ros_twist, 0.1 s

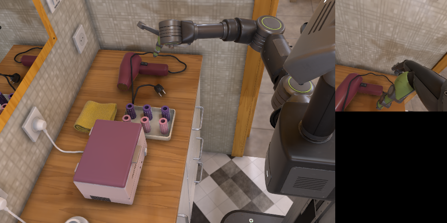R 482 -439 1067, 44 -13 -89, -30 -95 0, 83, tips 16 -2 114, 25 101 109, 7 102 114, -11 101 110, -29 97 91. Camera 248 425 1794, 17 -60 -78, -98 -18 -8

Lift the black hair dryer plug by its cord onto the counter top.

finished: true
